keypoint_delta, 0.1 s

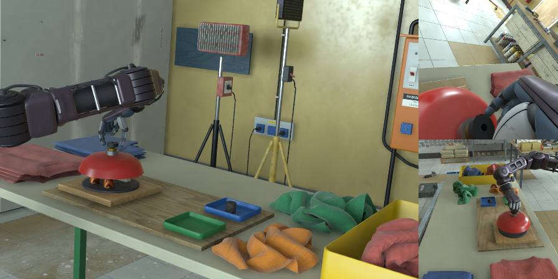R -249 347 1551, 0 100 0, -100 0 7, 22, tips 13 15 104, 13 64 105, 5 37 62, -8 34 55, -18 32 50. Base. Camera 505, 2 20 98, 100 -7 0

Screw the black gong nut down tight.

R500501499493499502509499502t500505500i500494500m500500500r500500500l501500499 B500500500
